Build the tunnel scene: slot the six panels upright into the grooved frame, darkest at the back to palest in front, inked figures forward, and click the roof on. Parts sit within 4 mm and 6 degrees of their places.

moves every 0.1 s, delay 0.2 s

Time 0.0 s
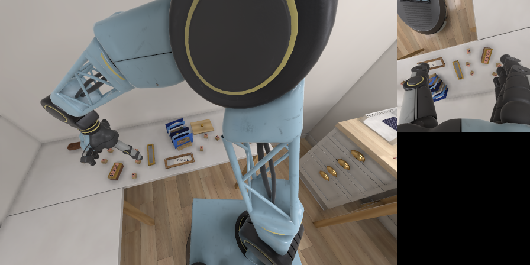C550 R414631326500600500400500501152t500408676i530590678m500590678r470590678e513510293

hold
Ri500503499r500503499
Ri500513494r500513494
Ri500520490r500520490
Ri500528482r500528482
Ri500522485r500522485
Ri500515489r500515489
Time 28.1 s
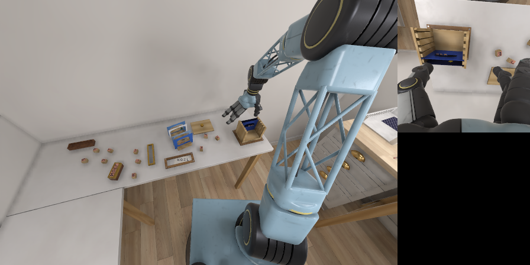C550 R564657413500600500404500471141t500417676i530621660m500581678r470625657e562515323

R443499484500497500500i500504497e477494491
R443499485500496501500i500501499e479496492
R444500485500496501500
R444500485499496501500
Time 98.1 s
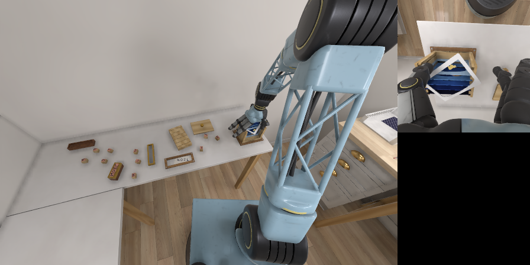C551 R580670399501600499404501474140t500417676i530622660m500581679r470625657e560516324

hold
R501500499
R503498497
R503492497
R502487498
R500486499
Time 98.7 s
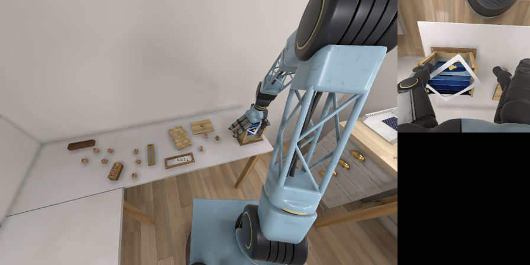C551 R581669398501600499404501474140t500417676i530622660m500581679r470625657e560515323

R500489500
R500490500
R500490500498499499500
R499490501495497497500e491501502
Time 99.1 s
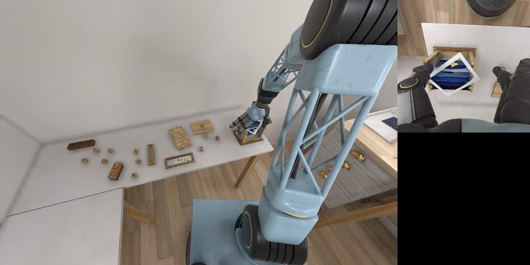C551 R581664398501600499404501474140t500417676i530622660m500581679r470625657e560513319

R499491503493495496500e488504508
R498493505491494494500e488506513
R498494505489493493500e489508517
R497495507488492492500e488512521
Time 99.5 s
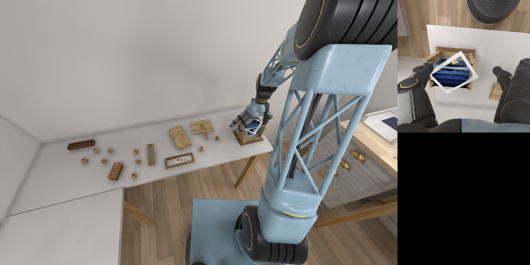C551 R581660399507599491405503468140t500417676i530622660m500581679r470625657e556514322

R497497509487491492500e486514524
R496499511487491492500
R496500512486491491500
R495501513486490491500
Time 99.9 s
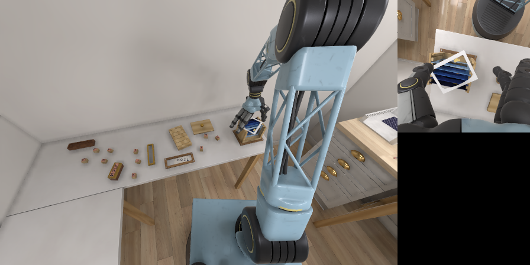C550 R580659402519595476411507456140t500417676i530622660m500581679r470625657e551519331

R494502515486490491500
R494503516486490491500
R494504517486490490500
R494504516486490490500
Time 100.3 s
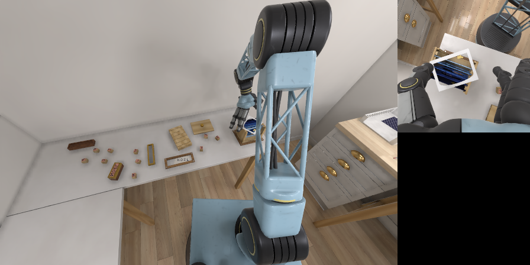C550 R578659408535586462419507442140t500417676i530622660m500581679r470625657e544529343

R494503515486491491500
R495503514487491491500
R496504513487491492500
R496505511488492492500
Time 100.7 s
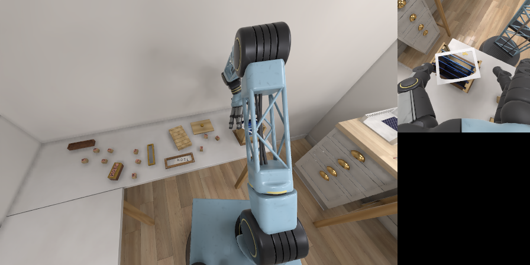C551 R576660414551572453428505431140t500417676i530622660m500581679r470625657e537541354

R497506510489492493500
R498507507491493493500
R498507505492494494500
R498507503
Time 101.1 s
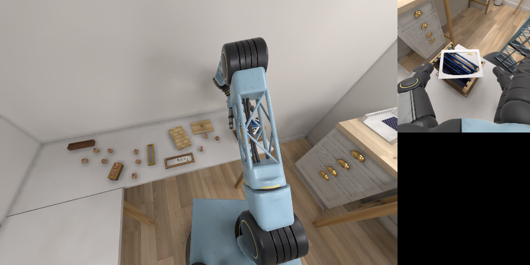C551 R575662418563558449437500423140t500417676i530622660m500581679r470625657e532551361

R499507502
R501506500
R501505500
hold
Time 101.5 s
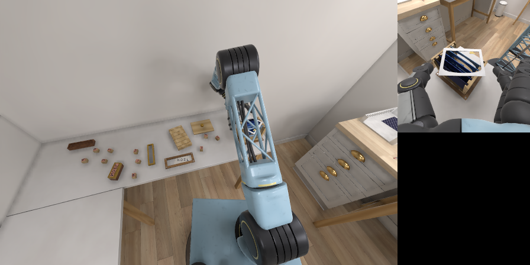C550 R574665419566554448439499421140t500417676i530622660m500581679r470625657e529555364

hold
hold
hold
R500505499500499500500
